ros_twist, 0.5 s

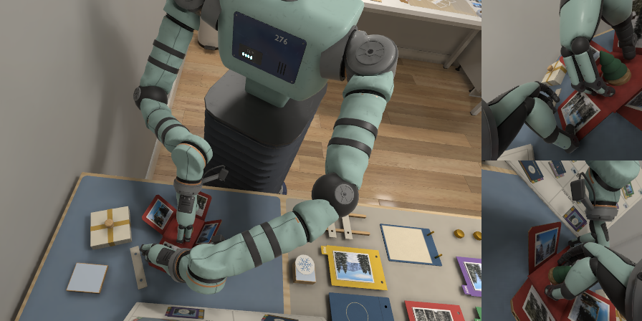R 476 34 816, 0 0 -100, 93 38 0, 44, tips 13 11 104, 18 68 105, 3 67 105. L 578 29 804, 2 -14 -99, -15 98 -14, 33, tips 13 -9 91, 13 -71 92, 5 -37 62. Base. Camera 719 220 1528, -56 -20 -80, -49 86 13

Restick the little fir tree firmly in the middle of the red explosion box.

right_twist: {linear: {x: 0.000, y: 0.000, z: 0.000}, angular: {x: 0.00, y: 0.00, z: 0.00}}
right_gripper: {position: 0.027}
right_thumb: {thumb_x: 0.000, thumb_y: 0.017, thumb_z: 0.000}
right_index: {index_x: 0.000, index_y: -0.021, index_z: -0.001}
right_middle: {middle_x: 0.000, middle_y: -0.019, middle_z: 0.000}
left_twist: {linear: {x: 0.000, y: 0.000, z: 0.000}, angular: {x: 0.00, y: 0.00, z: 0.00}}
left_gripper: {position: 0.033}
left_thumb: {thumb_x: 0.000, thumb_y: 0.000, thumb_z: 0.000}
left_index: {index_x: 0.000, index_y: 0.000, index_z: 0.000}
left_middle: {middle_x: 0.000, middle_y: 0.000, middle_z: 0.000}
cmd_vel: {linear: {x: 0.000, y: 0.000}, angular: {z: 0.000}}
